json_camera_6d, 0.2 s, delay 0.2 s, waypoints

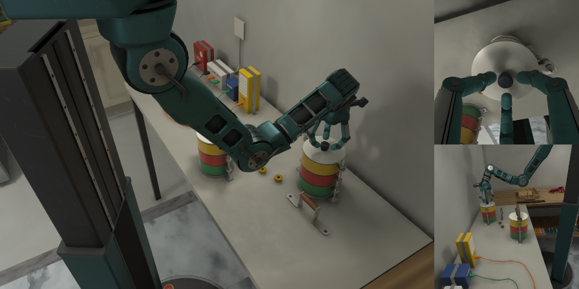R 320 -9 1010, 4 75 66, -26 64 -72, 36, tips 0 -27 152, 23 13 152, -23 13 153. Base. Camera 860, -4 -75 -66
{"arm": {"position": [0.320, -0.009, 1.010], "rotation": [0.964, 0.143, -0.225, -0.263, 0.641, -0.721], "gripper": 0.036, "thumb": [0.000, -0.027, 0.152], "index": [0.023, 0.013, 0.152], "middle": [-0.023, 0.013, 0.153]}, "base": [0.000, 0.000, 0.000]}

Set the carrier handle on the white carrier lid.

{"arm": {"position": [0.389, -0.014, 0.966], "rotation": [0.878, -0.425, 0.221, 0.437, 0.523, -0.732], "gripper": 0.043, "thumb": [0.000, -0.029, 0.152], "index": [0.025, 0.015, 0.152], "middle": [-0.025, 0.014, 0.153]}, "base": [0.000, 0.000, 0.000]}
